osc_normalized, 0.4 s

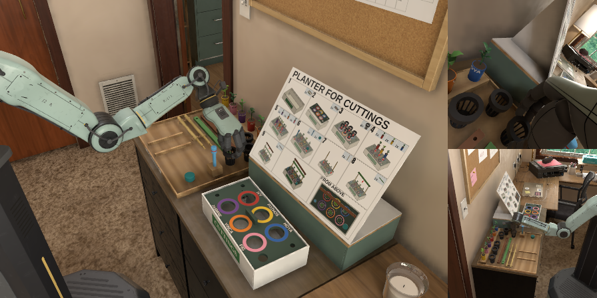R 377 -544 825, -3 -3 -100, -66 -75 4, 44, tips 19 23 149, 31 85 150, 8 86 150, -14 48 79. Base. Camera -651 -656 1604, 79 10 -60, 11 -99 -2

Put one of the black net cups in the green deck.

[-0.006, -0.001, 0.088, 0.000, 0.000, 0.000, 0.53, 0.000, 0.047, -0.006, 0.002, -0.031, -0.003, 0.000, -0.028, -0.008, 0.000, 0.000, -0.030, 0.000, 0.000, 0.000]
